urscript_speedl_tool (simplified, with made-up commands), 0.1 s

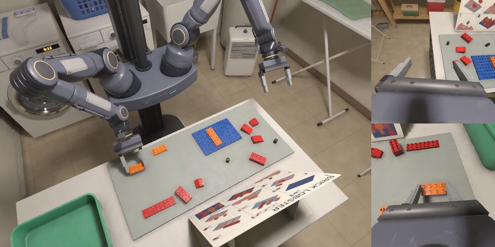R -223 858 410, 29 68 -67, -92 0 -40, 63. L 393 744 738, 25 64 -72, -94 0 -33, 110. Base. Camera 1748, -2 81 59, 100 2 0

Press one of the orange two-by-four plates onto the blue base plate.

right: speedl(in_tool([0.054, -0.112, -0.044, 0.46, 0.00, -0.44]), a=5)
right: rq_move(133)
left: speedl(in_tool([0.000, 0.000, 0.000, 0.00, 0.00, 0.00]), a=5)
left: rq_move(0)
set_base([0.000, 0.000, 0.00])
